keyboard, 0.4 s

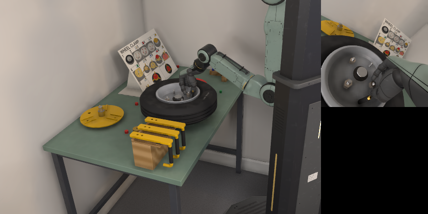R 75 799 1614, 0 100 0, -57 0 82, 9, tips 15 37 148, 26 78 150, 8 53 85, -14 49 75. Base. Camera 1647, -4 47 88, 100 8 0

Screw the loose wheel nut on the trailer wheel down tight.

> x9 thumb 0 13 -1 index 1 -13 -2
